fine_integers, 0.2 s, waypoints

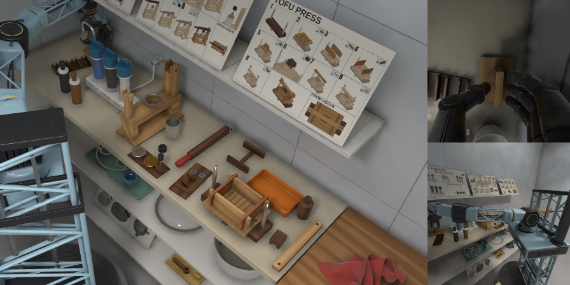R 940 -343 63, 12 -10 -99, 46 -87 15, 31, tips 0 -28 176, 30 25 178, 0 26 178, -30 26 178. Camera -1097 -153 1422, 66 -27 -70, -30 -95 9
93994,-34257,6343,29170,7331,1336,3086,0,-2826,17591,3034,2544,17823,0,2590,17838,-3034,2564,17783

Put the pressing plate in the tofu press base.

94025,-34352,6038,29381,7363,1394,3063,0,-2839,17606,3034,2485,17825,0,2541,17857,-3034,2569,17764
